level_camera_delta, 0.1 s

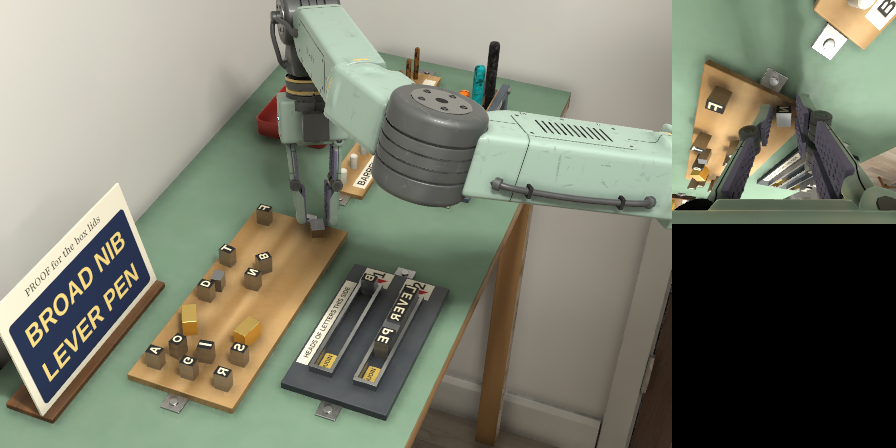R -18 847 1110, 4 95 -31, 99 0 13, 25. Base. Camera 1685, 1 62 79, 100 -1 0

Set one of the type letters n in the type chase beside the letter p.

R500505500500500500500
